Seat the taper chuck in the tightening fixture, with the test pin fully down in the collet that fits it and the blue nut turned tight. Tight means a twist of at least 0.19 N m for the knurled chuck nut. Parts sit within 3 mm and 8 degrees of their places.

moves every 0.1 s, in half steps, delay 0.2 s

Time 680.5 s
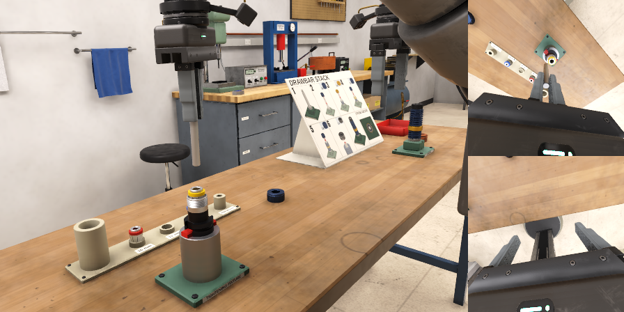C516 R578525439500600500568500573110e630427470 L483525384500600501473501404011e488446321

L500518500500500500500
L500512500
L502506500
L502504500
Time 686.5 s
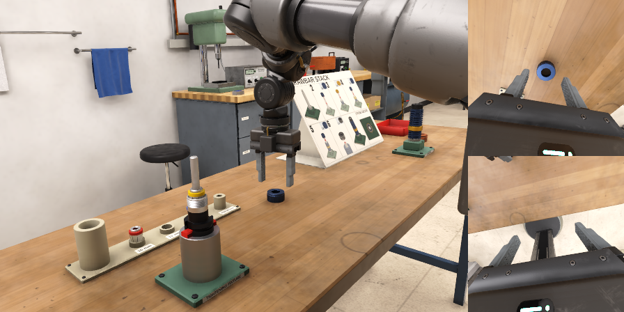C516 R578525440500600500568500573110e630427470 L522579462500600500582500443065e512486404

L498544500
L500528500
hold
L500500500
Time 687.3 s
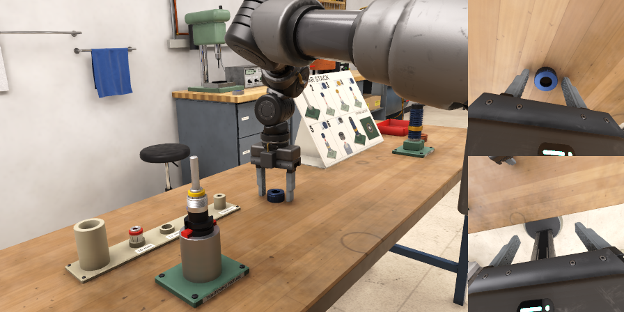C516 R578525440500600500568500573110e630427470 L522588462500600500582500443065e512493406

hold
hold
L500496498500498500490
L498482496500490500490
L494462490500480500500e490470488
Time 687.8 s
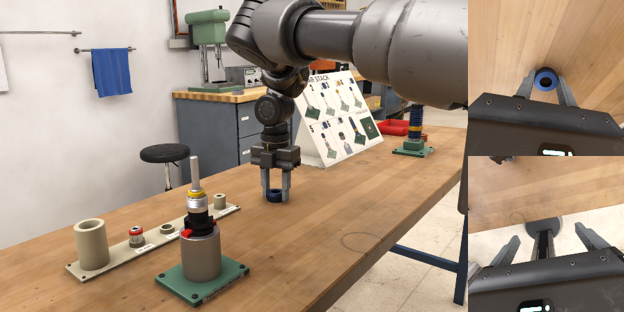C516 R578525440500600500568500573110e630427470 L522588462500600500582500443042e512493406

L486442470500474500500
L475426448500470500500
L465420430500468500500
L461420420500468500500
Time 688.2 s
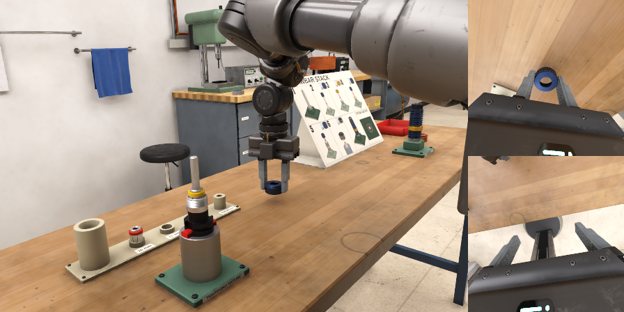C516 R578525440500600500568500573110e630427470 L520578457500600500590500457042e506486400

L459426416498468498500
L459428416498468498500e451436419
L459430416498466498500e461430414
L459430412500464500500e463436410
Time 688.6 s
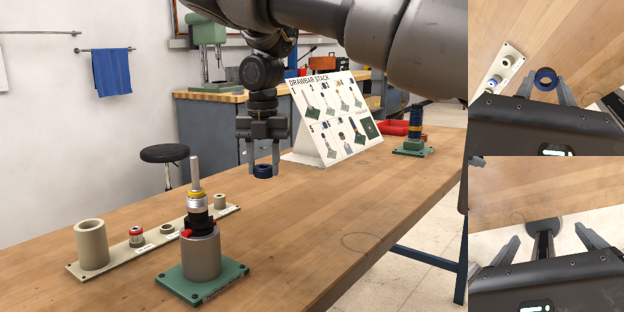C516 R578525440500600500568500573110e630427470 L513565443500600501597500475042e496478389

L459434410500464500500e465448406
L457434410498466500500e475440404
L455436410498466498500e483444404
L457436410498466500500e483454400
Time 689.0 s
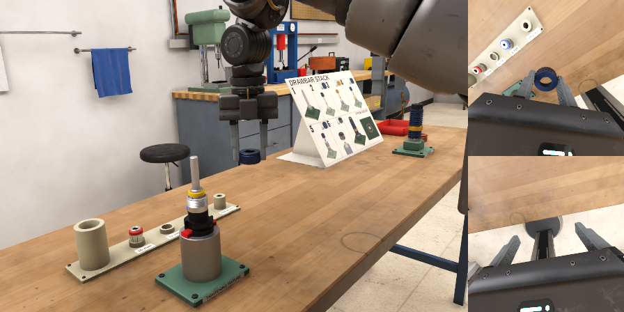C516 R578525440500600500568500573110e630427470 L505552426500600501600500499042e488466371

L457440408498466500500e489456398
L455442408500466500500e499454396
L455444406500466500500e501462396
L455448406500468500500e499476398
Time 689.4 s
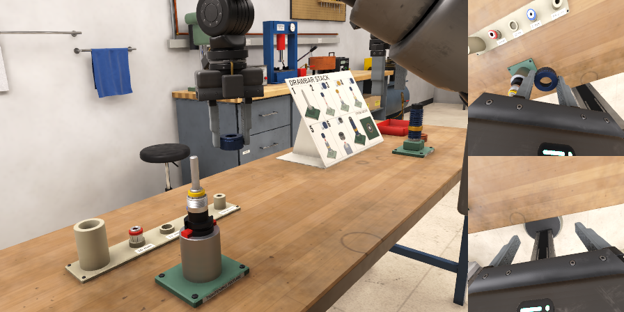C516 R578525440500600500568500573110e630427470 L495538406500600500597500525042e485453346

L455456408498470500500e505478402
L457470414498472500500e509480412
L467496434498474500500e503494436
L480516458500478500500
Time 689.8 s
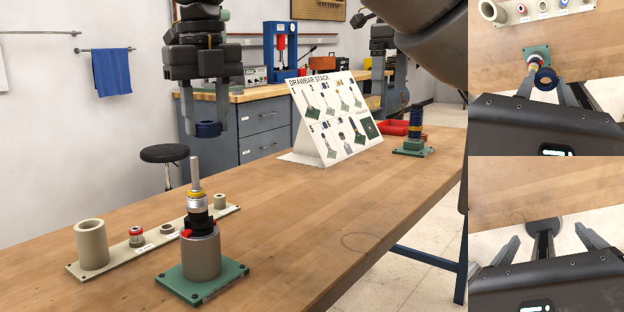C516 R578525440500600500568500573110e630427470 L487531390500600501591500543042e485450330

L492528482500486500500
L496522496
L500514500
hold
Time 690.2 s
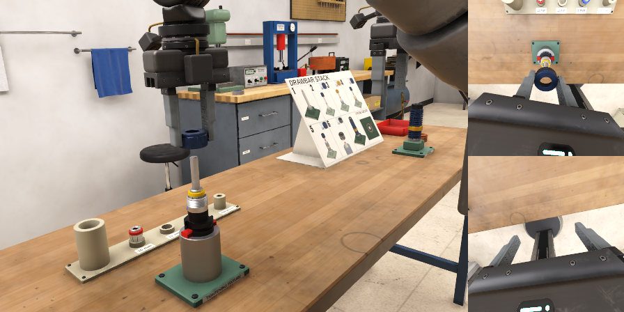C516 R578525440500600500568500573110e630427470 L483534382500600501584500554042e484451321

hold
hold
hold
hold
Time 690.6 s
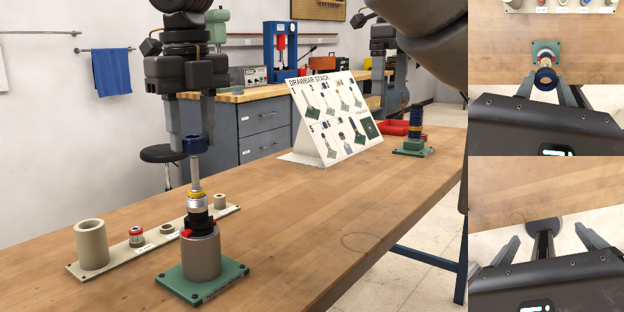C516 R578525440500600500568500573110e630427470 L483535382500600501584500554042e484452321

L500514502498496500500
L500534502498490500500
L500556502500478500500
L498568502500472500500
L500568500500478500500e480532512
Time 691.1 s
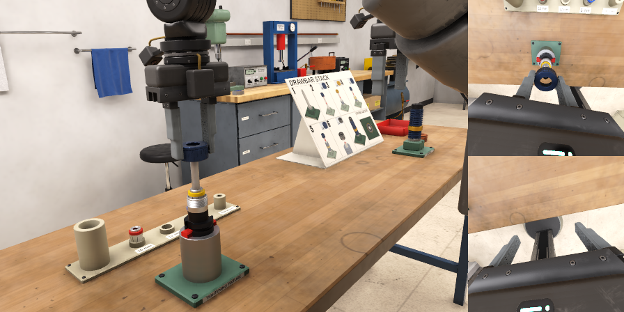C516 R578525440500600500568500573110e630427470 L483539383500600500582500558042e482453322

L500556498
L502540498
L502526500502504500500
L500514500500522500500
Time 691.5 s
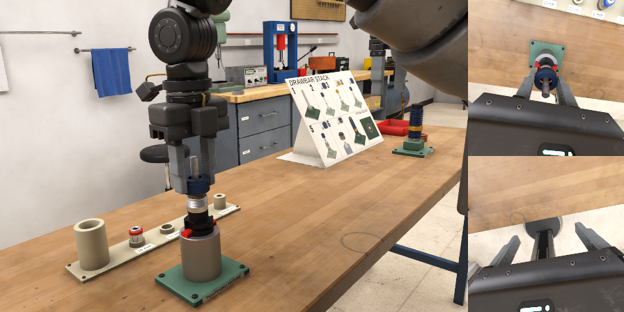C516 R578525440500600500568500573110e630427470 L483552383500600500574500567042e478461325

L500504500500548500500
L500504502500582500500
L500504502500606500500
L500504502500618500500
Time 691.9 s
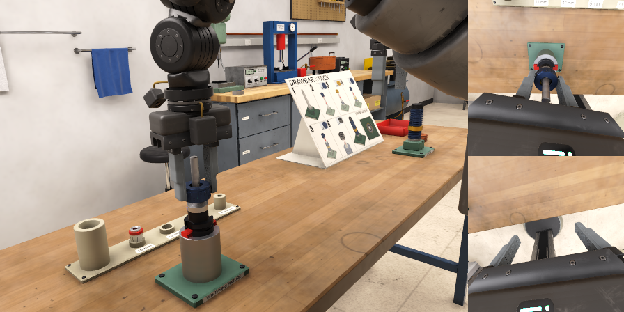C516 R578525440500600500568500573110e630427470 L483553383500600500591500542042e477462325

L500504500500624500500
L500504500500624500500
L500504500500626500500
L500504502500624500500
